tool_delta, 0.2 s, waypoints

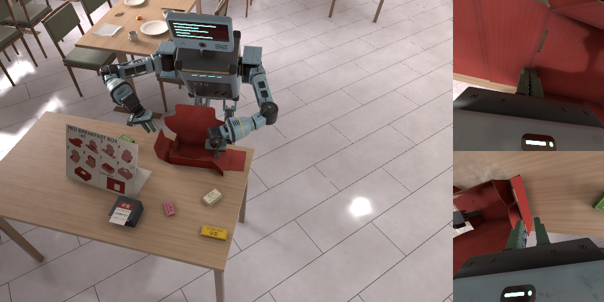R -412 1243 1230, 33 94 -4, -93 33 15, 24. L -58 1393 1187, 2 97 22, -99 0 10, 3. Base. Camera 1410, 0 76 66, 100 0 0

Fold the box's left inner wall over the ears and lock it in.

R502538512515500500500 L501499512500498500501 B500500500
